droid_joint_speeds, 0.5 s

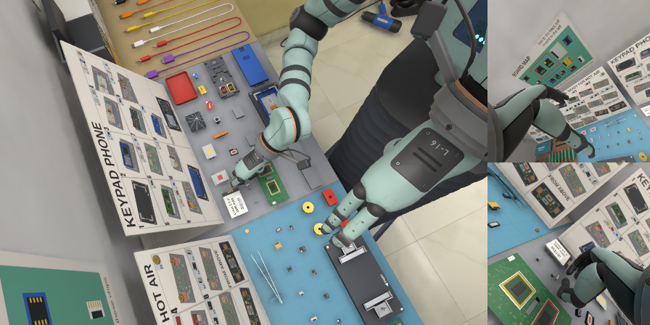R joints 11 28 -28 107 22 -87 78, 452 -224 18, 9 -2 -100, 96 -25 9, 2, tips 15 28 91, 15 50 92, 5 37 62. L joints 126 38 -87 90 120 -95 108, 471 -28 463, 0 0 -100, -100 0 0, 81, tips 13 10 103, 18 -89 104, 3 -90 105. Torso joints 354. Base. Camera 614 -52 799, -23 -25 -94, -71 70 -1

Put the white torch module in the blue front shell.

[0.01, -0.03, -0.04, -0.09, -0.08, 0.09, 0.01, 0.97, 0.000, 0.000, 0.000, 0.000, 0.000, 0.000, 0.000, 0.000, 0.000, 0.00, 0.00, 0.00, 0.00, 0.00, 0.00, 0.00, 0.00, 0.000, 0.000, 0.000, 0.000, 0.000, 0.000, 0.000, 0.000, 0.000, 0.000, 0.000, 0.000, 0.000]
